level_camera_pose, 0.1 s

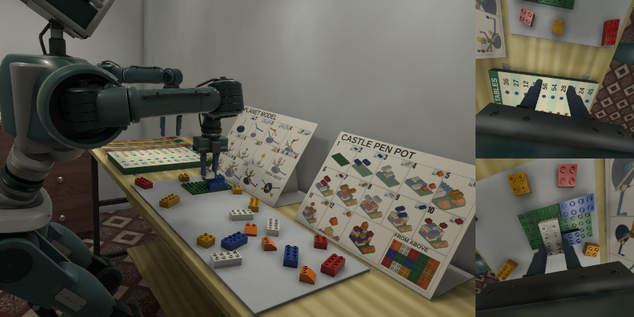R -71 365 1159, -1 100 0, 86 1 51, 30. L -235 278 1337, 0 100 0, -89 0 -46, 48. Base. Camera 441, 2 26 97, 100 -8 0
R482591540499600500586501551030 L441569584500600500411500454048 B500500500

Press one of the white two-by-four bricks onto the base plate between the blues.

R481592545500600500585500553000
